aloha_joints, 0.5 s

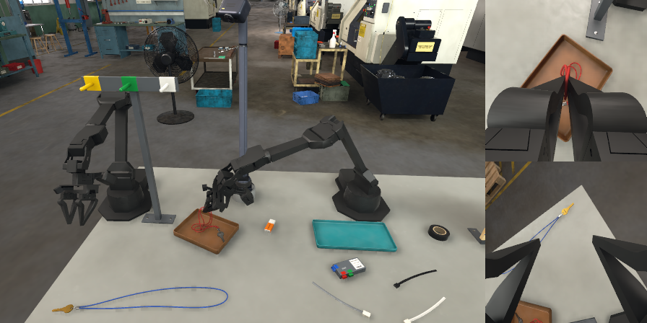R joints 0 -31 133 1 43 -149, 367 -469 186, 57 1 -82, -44 -84 -32, 66. L joints 72 35 68 14 48 159, 220 -124 103, -1 -53 -85, -100 -7 5, 0. Camera 997 12 747, -86 -1 -50, -1 100 -1
[1.248, 0.604, 1.187, 0.244, 0.832, 2.782, 0.01, -0.007, -0.538, 2.320, 0.021, 0.751, -2.593, 1.00]

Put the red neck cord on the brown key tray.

[1.255, 0.672, 1.238, 0.241, 0.713, 2.782, 0.00, -0.007, -0.538, 2.320, 0.021, 0.751, -2.593, 1.00]
